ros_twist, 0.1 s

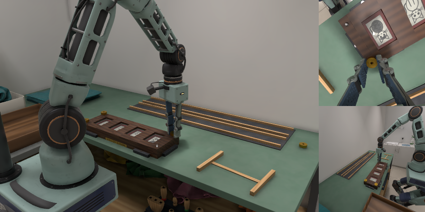R 445 -44 60, 1 0 -100, 29 96 0, 24. Base. Camera -336 -601 512, 73 58 -35, 61 -79 -3

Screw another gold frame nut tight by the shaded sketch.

twist: {linear: {x: 0.000, y: 0.000, z: 0.000}, angular: {x: -0.01, y: 0.00, z: 0.02}}
gripper: {position: 0.014}
cmd_vel: {linear: {x: 0.000, y: 0.000}, angular: {z: 0.00}}
